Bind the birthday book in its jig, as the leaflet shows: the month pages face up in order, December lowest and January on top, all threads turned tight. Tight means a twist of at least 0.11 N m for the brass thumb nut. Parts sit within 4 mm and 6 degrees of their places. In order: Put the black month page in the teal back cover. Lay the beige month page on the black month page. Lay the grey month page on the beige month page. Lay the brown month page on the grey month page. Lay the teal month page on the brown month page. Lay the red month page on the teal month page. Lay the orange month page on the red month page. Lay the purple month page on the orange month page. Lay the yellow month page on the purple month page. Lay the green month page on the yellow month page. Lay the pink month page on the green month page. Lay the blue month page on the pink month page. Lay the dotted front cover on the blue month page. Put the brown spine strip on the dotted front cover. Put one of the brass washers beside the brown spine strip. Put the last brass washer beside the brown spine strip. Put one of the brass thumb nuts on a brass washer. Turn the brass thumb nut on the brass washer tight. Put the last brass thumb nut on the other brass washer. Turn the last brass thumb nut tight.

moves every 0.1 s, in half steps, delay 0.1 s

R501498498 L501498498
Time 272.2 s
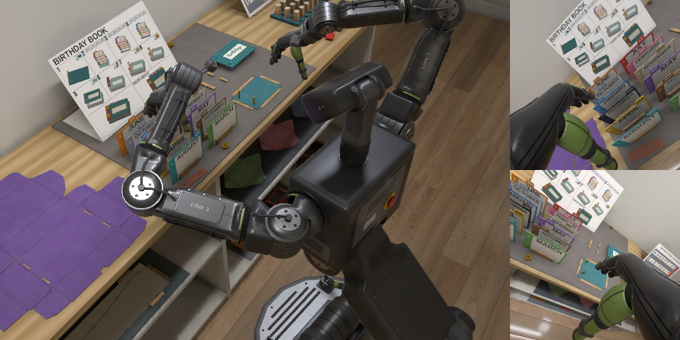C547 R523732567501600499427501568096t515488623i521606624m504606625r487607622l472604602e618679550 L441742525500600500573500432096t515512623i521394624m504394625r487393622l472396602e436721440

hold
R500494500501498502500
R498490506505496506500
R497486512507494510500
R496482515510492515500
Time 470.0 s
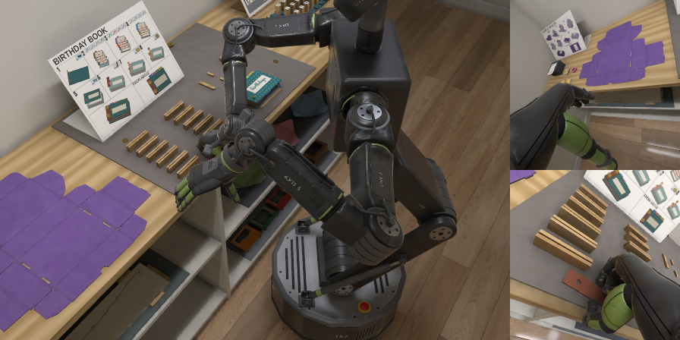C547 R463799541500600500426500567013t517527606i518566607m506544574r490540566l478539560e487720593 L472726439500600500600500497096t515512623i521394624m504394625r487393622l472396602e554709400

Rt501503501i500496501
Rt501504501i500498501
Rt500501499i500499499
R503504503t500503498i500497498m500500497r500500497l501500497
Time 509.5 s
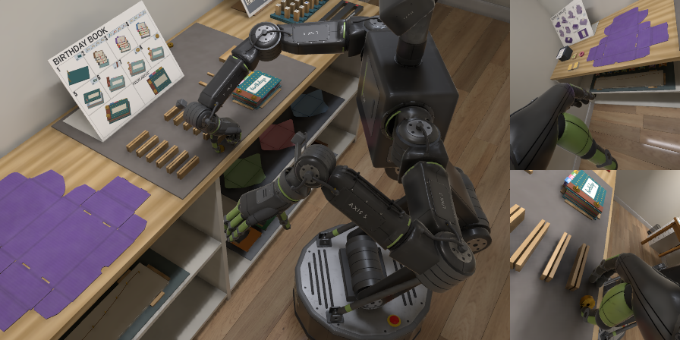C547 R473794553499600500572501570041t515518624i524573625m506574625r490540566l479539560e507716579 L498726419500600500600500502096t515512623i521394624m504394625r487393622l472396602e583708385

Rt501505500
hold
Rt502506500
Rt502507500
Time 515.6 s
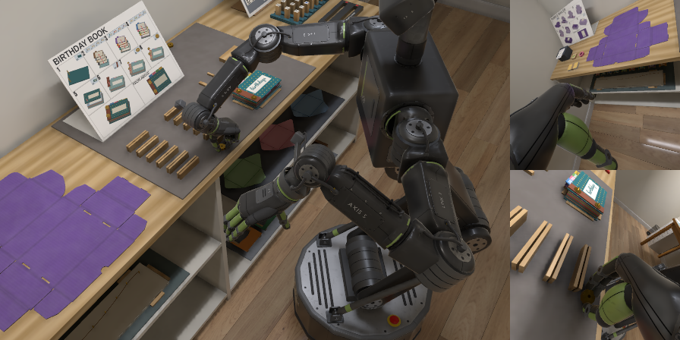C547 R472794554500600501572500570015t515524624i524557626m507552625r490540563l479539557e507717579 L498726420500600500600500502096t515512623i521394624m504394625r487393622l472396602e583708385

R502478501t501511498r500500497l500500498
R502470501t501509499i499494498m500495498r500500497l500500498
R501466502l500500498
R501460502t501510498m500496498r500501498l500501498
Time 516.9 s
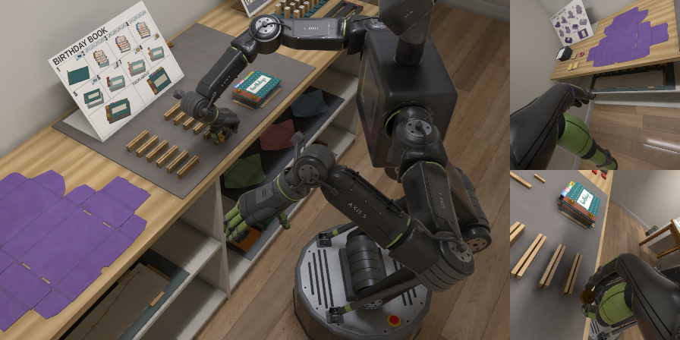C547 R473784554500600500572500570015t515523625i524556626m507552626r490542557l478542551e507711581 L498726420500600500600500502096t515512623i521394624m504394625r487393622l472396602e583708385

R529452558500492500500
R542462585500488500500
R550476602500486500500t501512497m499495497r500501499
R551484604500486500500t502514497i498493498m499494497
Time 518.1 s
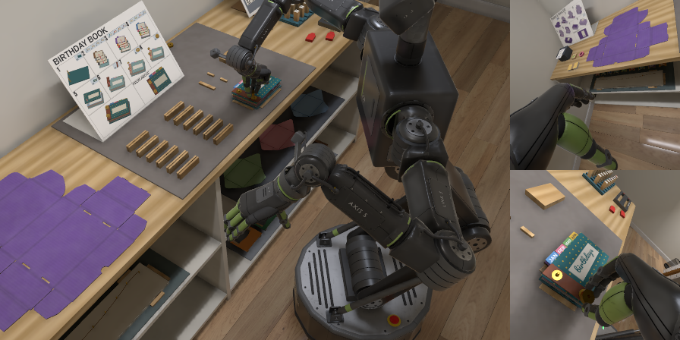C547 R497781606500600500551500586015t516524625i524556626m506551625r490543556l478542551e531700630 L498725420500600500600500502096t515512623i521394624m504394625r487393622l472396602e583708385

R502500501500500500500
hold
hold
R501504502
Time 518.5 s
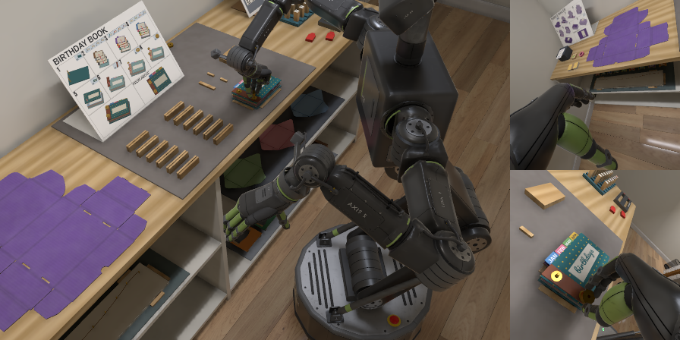C547 R497781606500600500551500586015t515524625i524556626m506552625r490543556l478542551e531700631 L498726420500600500600500502096t515512623i521394624m504394625r487393622l472396602e583708385

R501510502
R502510501
R500508500
R500506500
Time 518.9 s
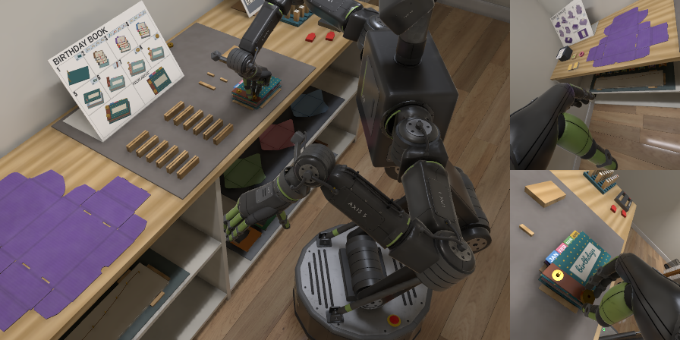C547 R497783606500600500551500586015t515524625i524556626m506552625r490543556l478542551e531701630 L498726420500600500600500502096t515512623i521394624m504394625r487393622l472396602e583708385

R502506501
hold
hold
hold
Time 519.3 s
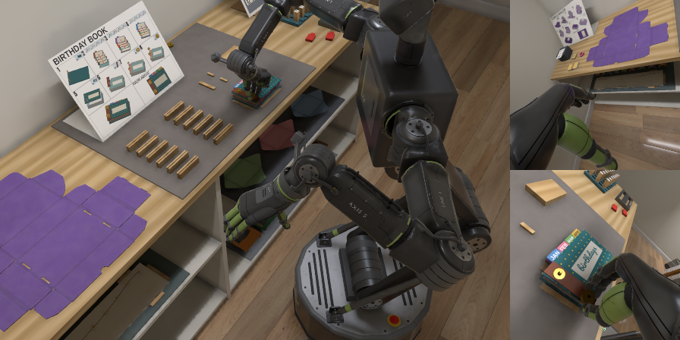C547 R497784606500600500551500586015t515524625i524556626m506551625r490543556l478542551e530701630 L498726420500600500600500502096t515512623i521394624m504394625r487393622l472396602e583708385

R501502502
R501502502500508500500
R504502501500548500500
R504502501500590500500t501512498m500495498
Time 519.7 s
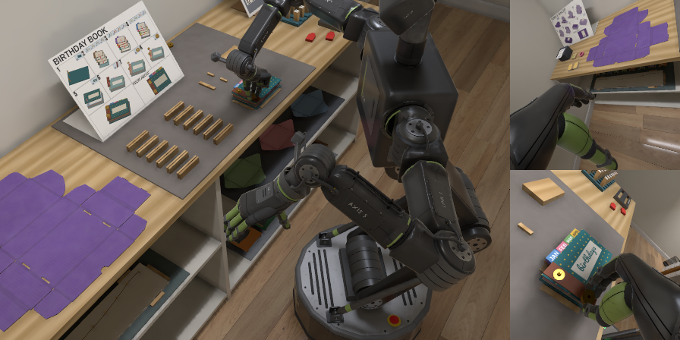C547 R497785606500600500563500577015t515523625i524556626m506551625r490543556l478542551e530702630 L498726420500600500600500502096t515512623i521394624m504394625r487393622l472396602e583708385

R504502501498610499500t502513497i498493497
R503502503498614499500t502514497e506516508
R503502503498616499500
R506500502500616500500i499495498
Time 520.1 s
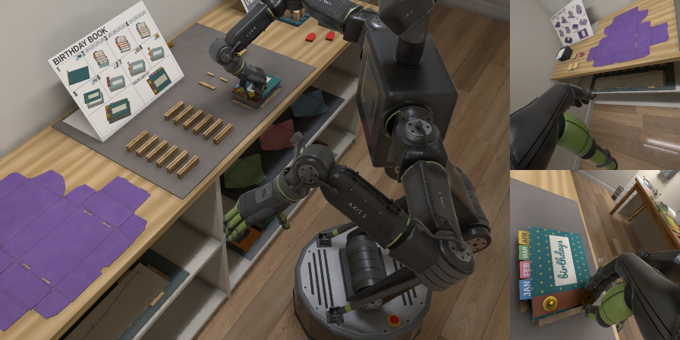C547 R497785605500600500600500505015t514523625i524555625m506550625r490543556l478542551e531706631 L498726420500600500600500502096t515512623i521394624m504394625r487393622l472396602e583708385

R506500502500616500500
R505502504498616499500
R506502502498616501500e568504547
R506500502500616500500
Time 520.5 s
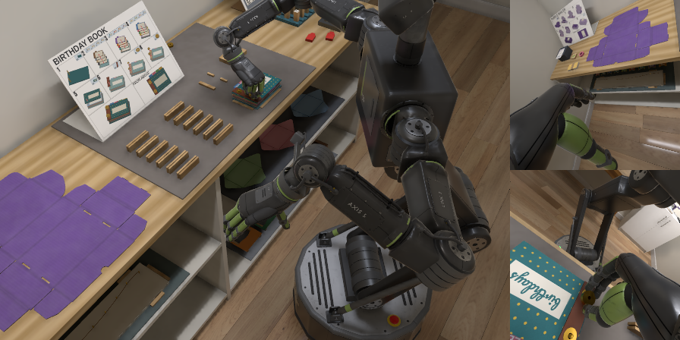C547 R497785605499600500569501428015t514522625i524554625m506550625r490543556l478542551e542708640 L498726420500600500600500502096t515512623i521394624m504394625r487393622l472396602e583708385

R506500500498616499500
R506500500498616501500
R506500500498614501500
R505500497498610499500
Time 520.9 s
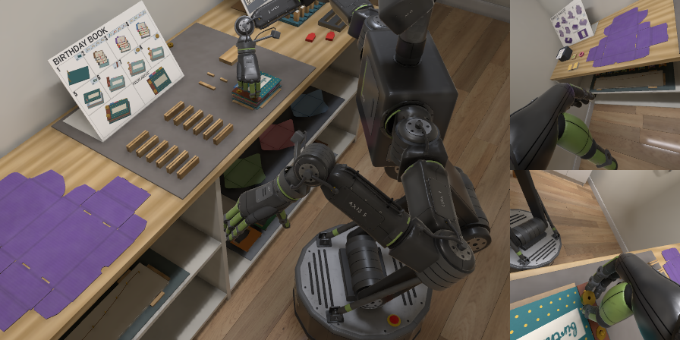C547 R497785606500600501490501400015t514522625i524554625m506550625r490543556l478542551e563709650 L498725420500600500600500502096t515512623i521394624m504394625r487393622l472396602e583708385

R503500497498594501500
R501500498499580502500
R500500500499572502500
R500500500498552501500
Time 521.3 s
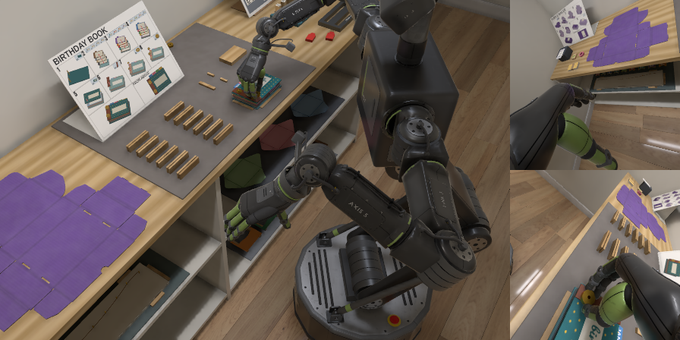C547 R497785606500600501434501425015t514523625i524555625m506550625r490543556l478542551e576712653 L498725420500600500600500502096t515512623i521394624m504394625r487393622l472396602e583708385

R500500500498524501500
hold
hold
Rt502511498i499496499m500497498
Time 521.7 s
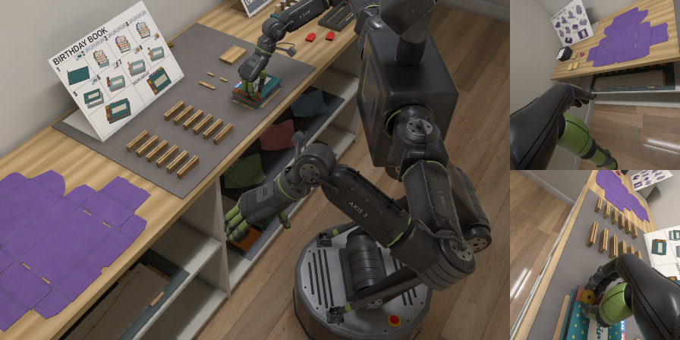C547 R497785605500600500426500433015t515523625i524555625m506550625r490543556l478542551e578712653 L498725420500600500600500502096t515512623i521394624m504394625r487393622l472396602e583708385

Rt501503500i500499500m500499500
Rt500499500i500501500m500501500
Rt500497500i500503500m500504500
Rt500495500i500507500m500507500r500500501
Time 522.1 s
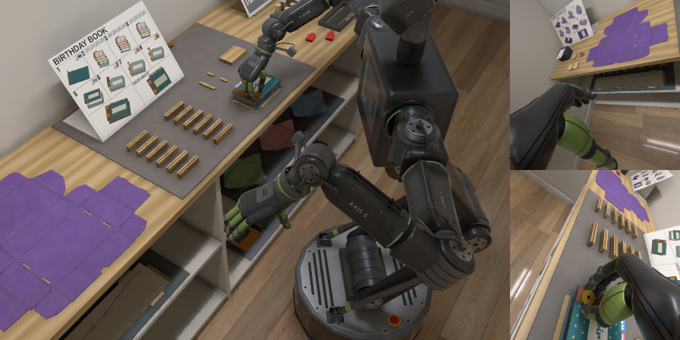C547 R497785605500600500426500433018t515521625i524557626m506552625r490543556l478542551e578712653 L498725420500600500600500502096t515512623i521394624m504394625r487393622l472396602e583708385

Rt500492499i500516499m500519500r500499502l500500503
Rt500496500i500513500m500518501r500498506l501498505
Rt500502500i500508500m500513500r500499504l501497505
Rt500508500m500504500r500497504l501498505
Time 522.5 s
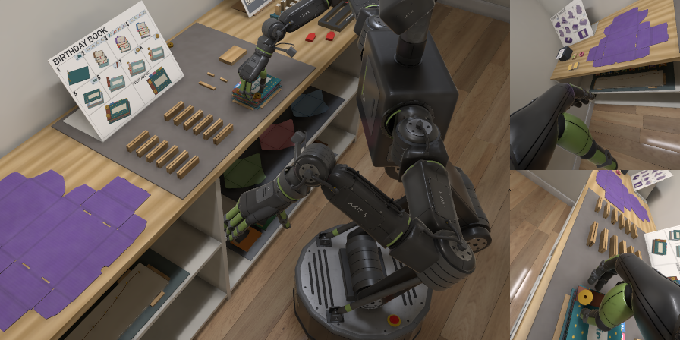C547 R497785605500600500426500433040t515515625i524571625m506570625r490541561l479540555e578712653 L498725420500600500600500502096t515512623i521394624m504394625r487393622l472396602e583708385

Rr500498503l500500503
R500498500500494500500r500498503l500500503
R502496501502468499500r500500502
R501496502502442499500r500501503
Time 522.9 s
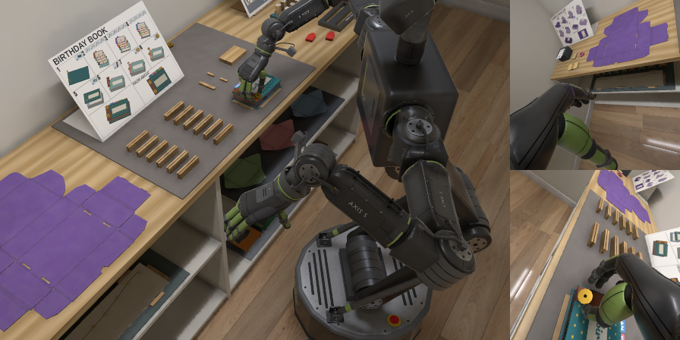C547 R498785606500600500433501426033t515522624i524571625m506571625r490539564l479539559e577712653 L498725420500600500600500502096t515512623i521394624m504394625r487393622l472396602e583708385

R500494500500430500500r500501501
R500496500498414499500r500501501
R500498500500396500500r500500501
R498500499500386500500
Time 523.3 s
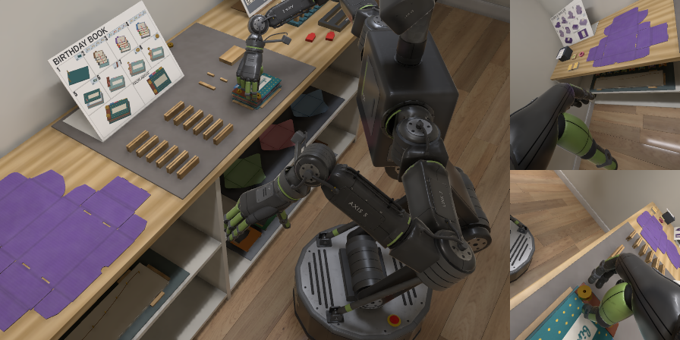C547 R498784606500600500491500400033t515523624i524571625m506571625r490540565l479539559e563710650 L498725420500600500600500502096t515512623i521394624m504394625r487393622l472396602e583708385

R498500499500384500500
R501498498501384498500
R502498499502384499500e411494449
R500498500502384501500
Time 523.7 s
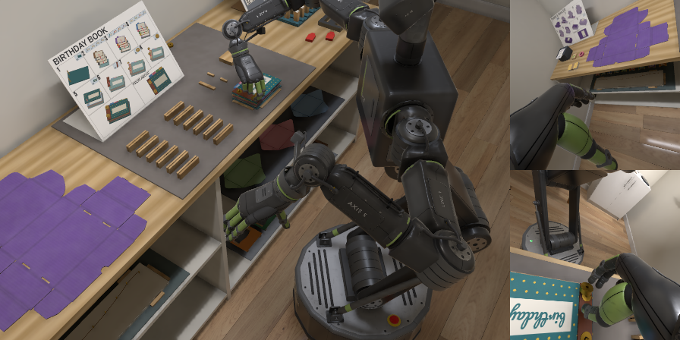C547 R497784605500600499570500429033t515523624i524571625m506571625r490540566l479539559e543710641 L498726420500600500600500502096t515512623i521394624m504394625r487393622l472396602e583708385

R500498500502384501500e435486452
R502500501502382499500
R502498501504382501500e457482462
R502498501504384501500
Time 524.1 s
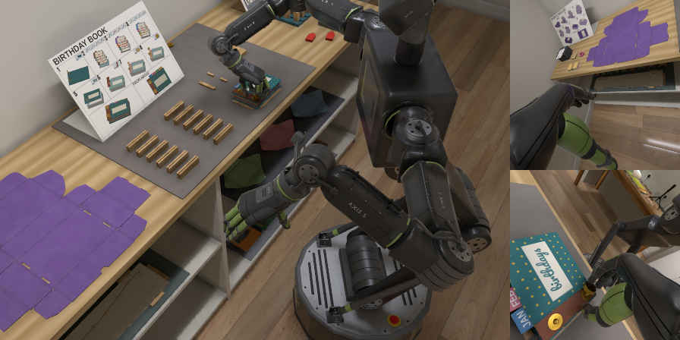C547 R497784605500600499600500508033t515523624i524571625m506571625r490540566l479539559e532707632 L498726420500600500600500502096t515512623i521394624m504394625r487393622l472396602e583708385

R501498502504384501500
R501500502502384501500e494480492
R500498500500384500500
R500498500502386501500
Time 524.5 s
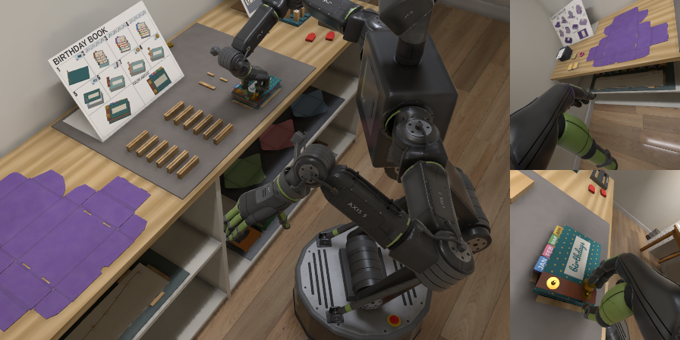C547 R497784605500600499557500582033t515523624i524571625m506571625r490540566l479539559e531703630 L498726420500600500600500502096t515512623i521394624m504394625r487393622l472396602e583708385

R502498501502386501500
R502498501500386500500
R502502501500386500500i499498500e566520552
R500504500499384502500e595542567
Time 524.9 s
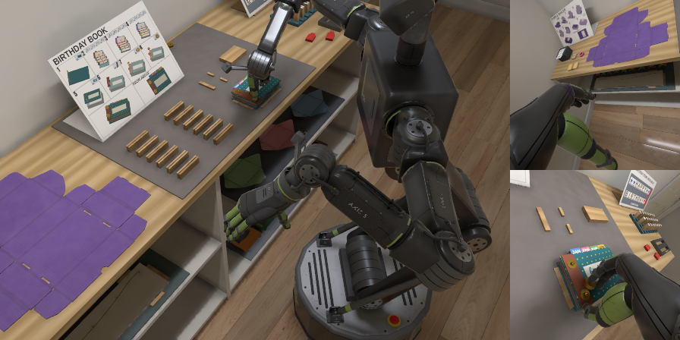C547 R498784605500600500475500597033t515523624i524572626m506570625r490540566l479539559e540703638 L498725420500600500600500502096t515512623i521394624m504394625r487393622l472396602e582708385

R501504502500384500500m501501501e616544567
R501502504500386500500i500499500
R503502505500390500500
R503502503500424500500
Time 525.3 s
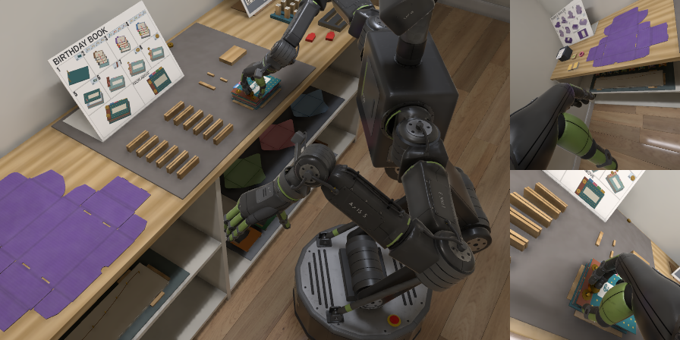C547 R498784605501600501410500544032t515523624i523570626m506569625r490540566l479539559e565710651 L498725420500600500600500502096t515512623i521394624m504394625r487393622l472396602e582709385

R501500502498468501500i501500500m500502501
Ri501501500
Rm500502500
Rm500503500
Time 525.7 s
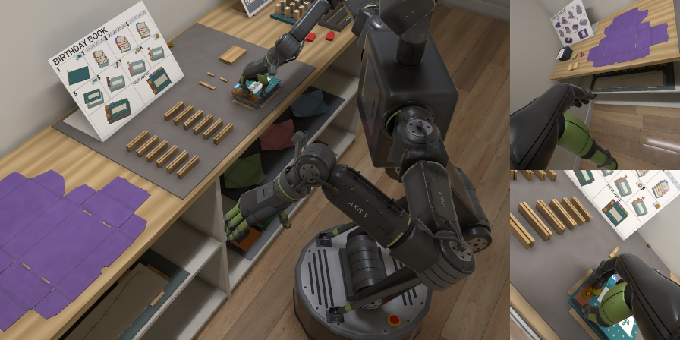C547 R498784605500600500405500531032t515523624i524571626m506570625r490540566l479539559e571711652 L498725420500600500600500502096t515512623i521394624m504394625r487393622l472396602e582708385

hold
R499500502500500500500t500502500i500497500m500500501
Rt500505500i500494500m500496501
hold
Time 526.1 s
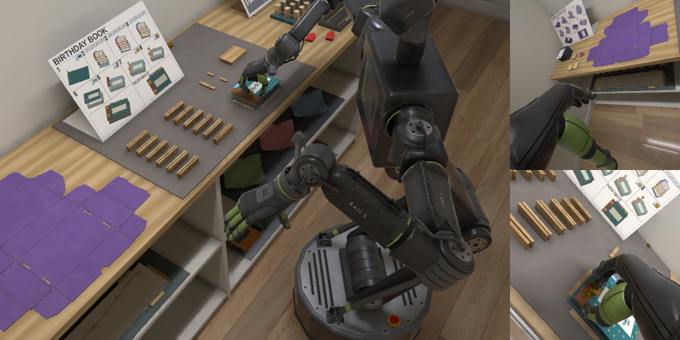C547 R497784605500600500405500531030t515524624i524568626m506570625r490540566l479539559e571711652 L498725420500600500600500502096t515512623i521394624m504394625r487393622l472396602e582708385

Rt500505500i500494500m500495500
R502502501t500504500i500494500m500494500
Rt500504500i500494500m500494500
Rt500504500i500494500m500500499
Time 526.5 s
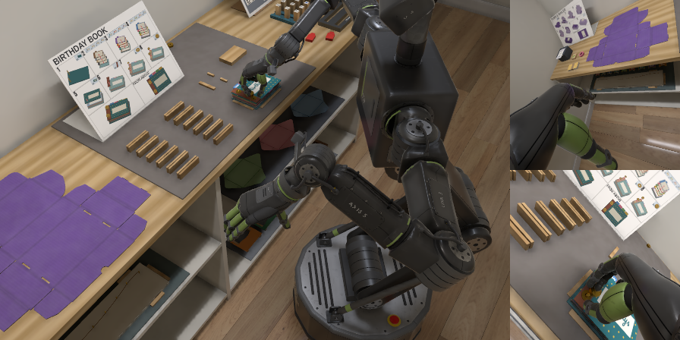C547 R497784606499600500405499531017t515530624i524561626m506564625r490540566l479539559e571711652 L498725420500600500600500502096t515512623i521394624m504394625r487393622l472396602e582708385

Rt500504500i500494500m500502500
Rt500504500i500494500
Rt500504500i500494500
Rt500504500i499494500
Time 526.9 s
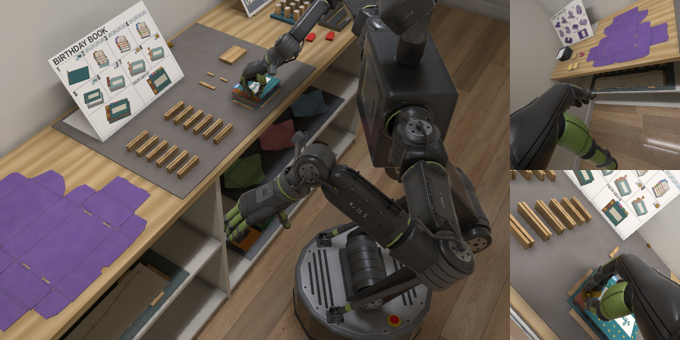C547 R497784605500600500405500531010t515534624i524554626m506565625r490540566l479539559e571711652 L498725420500600500600500502096t515512623i521394624m504394625r487393622l472396602e582708385

Rt500504500
Rt500504500
Rt500504500
Rt500505500
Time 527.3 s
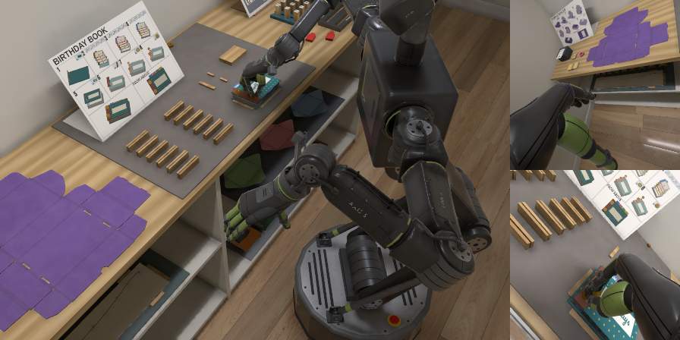C547 R497784605500600500405500531004t515539625i523550626m506565625r490540566l479539559e571711652 L498725420500600500600500502096t515512623i521394624m504394625r487393622l472396602e582708385

Rt500501499i500498499m500501500
R502500501500502500500t500504498i499496499m500498500r500501499l500500499
R502500501500534500500t501508497i499493498m500496499r500500497l500500497
R501500498498580499500t501512496i498493498m500495499l501500497
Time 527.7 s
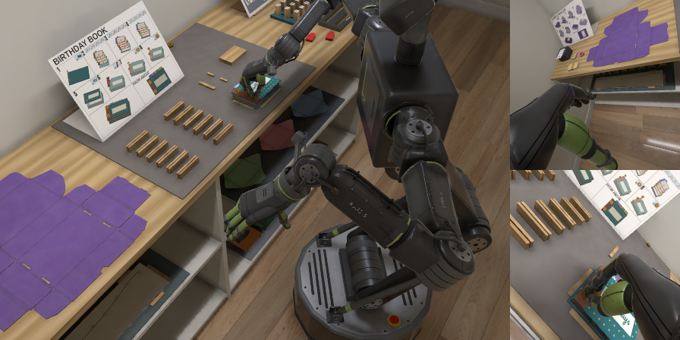C547 R498784606500600500409500541000t515541624i524549625m506563624r490540565l479539558e568710651 L499725420500600500600500502096t515512623i521394624m504394625r487393622l472396602e582708385

R499500498498608499500t501505498i499496498m500499499r500500497l501501497
R497500497500616500500t501501500i499497499m500501501r500500497l501501498
R499500498500618500500m500502501r500500497l500500498
R501500498500618500500r500501498l500500498e413502448
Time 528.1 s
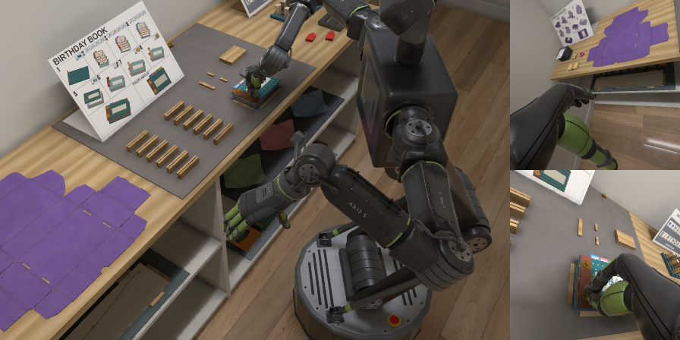C547 R497784606499600499469500595000t514541624i524549625m506562624r491540561l479540555e545710642 L498726420500600500600500502096t515512623i521394624m504394625r487393622l472396602e582708385

R502500499501618498500i499497499l500500499
R502502499499616498500t501503499i499499499e444494457 Le502500501
R502502501498616499500i499500499r499501500l500500501e460486465
R501500502500616500500m500501501
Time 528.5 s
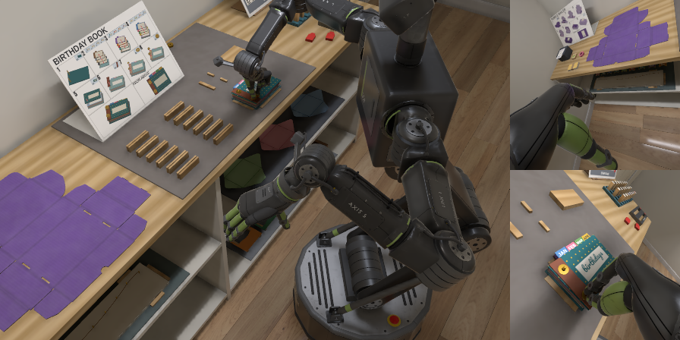C547 R497784605499600500553500585000t514541624i523548625m506561623r490541560l479540554e532709633 L498726420500600500600500502096t515512623i521394624m504394625r487393622l472396602e583708385

R501500502498616499500
R503502503498616499500
R503500503498616499500
R503500503498614499500i501501500e522508519
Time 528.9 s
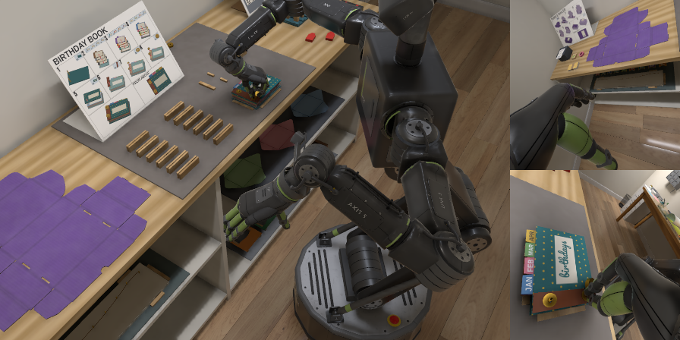C547 R497784605500600500599500514000t513540624i523547625m506562624r490541561l479540555e533712633 L498726420500600500600500502096t515512623i521394624m504394625r487393622l472396602e583709385

R501498502499614502500
R501498502499616502500i501502500
R503500503499616502500t501505498i501502500m500498499r500500499l500500499
R503498503499614502500t501502499i501504501m500499500
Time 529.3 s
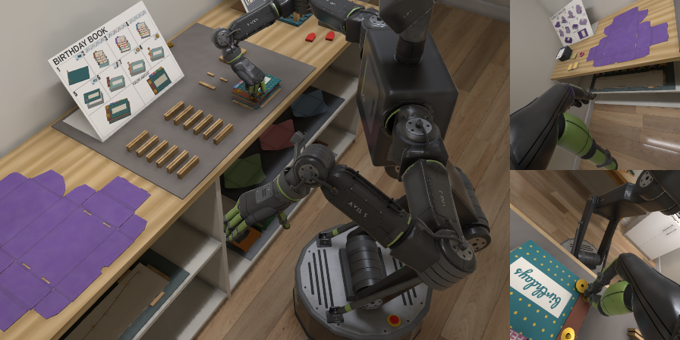C547 R497784606500600501574500433000t513543623i523545624m506562624r490541560l478540555e542714640 L498726420500600500600500502096t515512623i521394624m504394625r487393622l472396602e583707385

R503498503499614502500t501500499i502504501m500500501
R503498503499616502500t501498500i502505501m500501500l501500500
R504498501499616502500t501501499i502504500m500499499r500500501l501500501
R502498501499614504500t501505498i501502500m500497499r500500499l501501499
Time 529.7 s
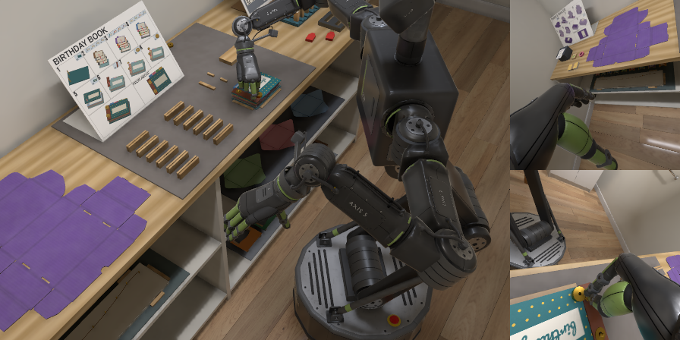C547 R497785606501600501497501400000t513543622i523546624m506562624r490541560l479540554e562713649 L498725420500600500600500502096t515512623i521394624m504394625r487393622l472396602e583707385

R502498499499602504500t501499500i502505501m500501500r500501498
R503498497499584504500t500495502i503507502m500498501r500499506l500499505
R502498499501574502500t501495502m500498501
R502498499499556502500m500497501
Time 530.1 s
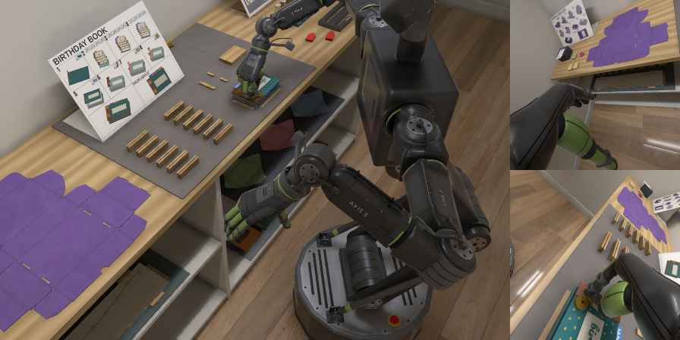C547 R497785606500600501435501424000t512541623i524548625m506560625r490540564l479539558e576712653 L498725420500600500600500502096t515512623i521394624m504394625r487393622l472396602e583707385

R501496498499528502500t501499501i501504501m500496500
R501498498t501501501m500496500
Ri500503501m500495500
Rt501497500m500496500
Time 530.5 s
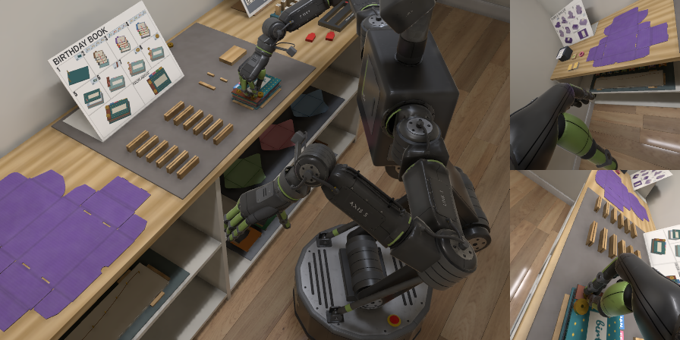C547 R497784606500600500426500433000t513540624i524548625m506555625r490540566l478539559e578712653 L498725420500600500600500502096t515512623i521394624m504394625r487393622l472396602e583707385

Rm500495500
Rt502504498i500500499m500499499
Rt502511497i499497498m500498498r500500497l501500498
R501498498t503515496i498495497m499498497l501500497
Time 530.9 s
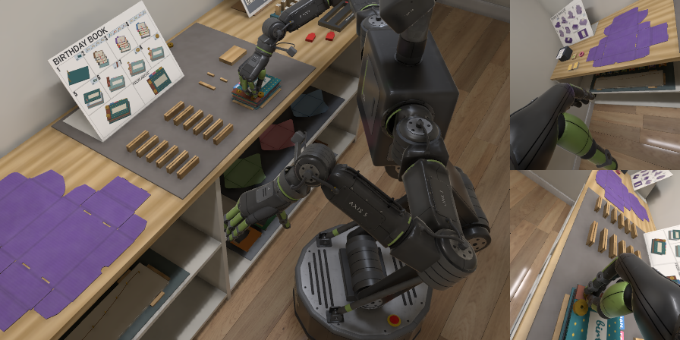C547 R498784606500600500426500433000t514541623i524547625m506552624r490540566l479539559e578712653 L498725420500600500600500502096t515512623i521394624m504394625r487393622l472396602e583707385

Rt502509498i499498499m500499499r500500497
Rt501502499i500502500m500501500r500500497l501500497
Rr500500497
Rt501501499i502505501l500500498
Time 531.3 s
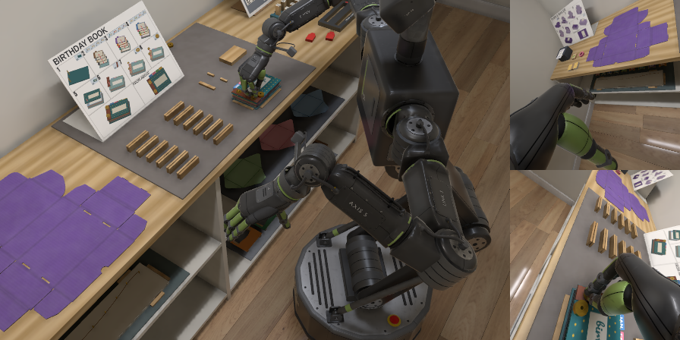C547 R497784606500600500426500433000t513542623i523547625m506553624r490540562l479539556e578712653 L498725420500600500600500502096t515512623i521394624m504394625r487393622l472396602e583707385

R502492501t501497500i502508502m500505501r500501500l500501500
R502484501500498500500t501486501i502518502m500514501r500500502l500500503
R502478501500484500500t501479501i502522501m500519501
R503480503500468500500i500521500r500500502l500499504
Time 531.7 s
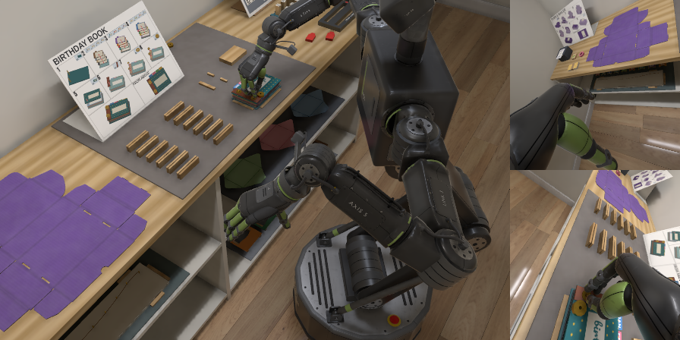C547 R498782606500600500429500429017t514530624i525561627m506565625r490540562l479539557e579711653 L498725420500600500600500502096t515512623i521394624m504394625r487393622l472396602e583707385

R503488503498452499500i499513498r500500502l500500502
R505496504498442499500t501497500i499505499m500503500r500500502l500500502
R505498504500438500500t501499500i499501499r500500502
R507498504502436501500r500500502
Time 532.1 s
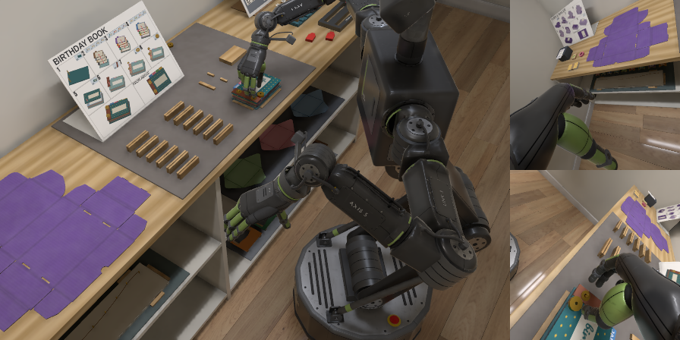C547 R499780607500600500463500407038t515520624i524573625m506573625r490540565l479539560e573712652 L498725420500600500600500502096t515512623i521394624m504394625r487393622l472396602e583707385

R507498504501436498500
R507498504501436498500
R507498504500436500500e450498487 Le500502500
R505498504500436500500e448496485
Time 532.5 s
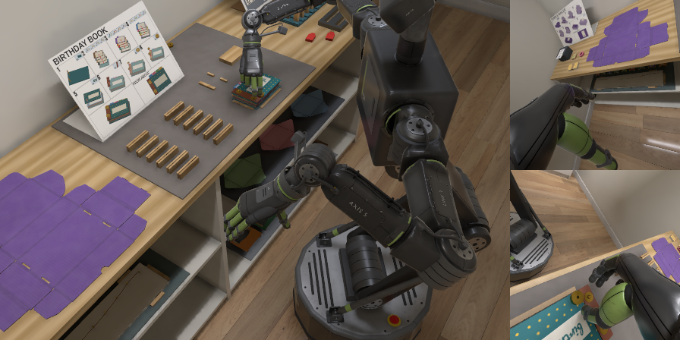C547 R500780607500600500511500401038t515520624i524573625m506573625r490540566l479539560e563713650 L498725420500600500600500502096t515512623i521394624m504394625r487393622l472396602e583708385

R505498504502438501500
R507500504502438501500
R507498504500436500500
R507498504501436498500
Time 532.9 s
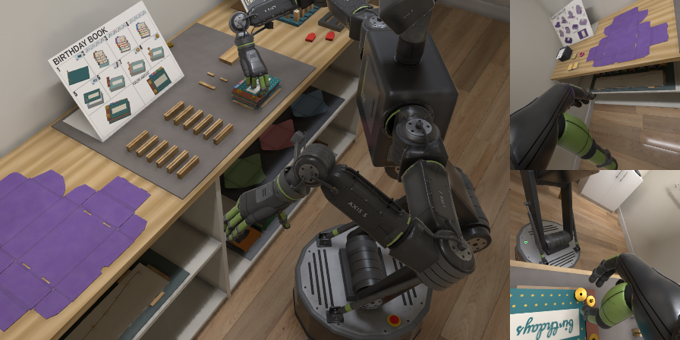C547 R501780608499600499555500417038t515520624i524573625m506573625r490540566l479539560e553713646 L498725420500600500600500502096t515512623i521394624m504394625r487393622l472396602e583708385

R507498504502438499500
R507498504502440501500
R505498504500450500500e473492486
R506500502500462500500
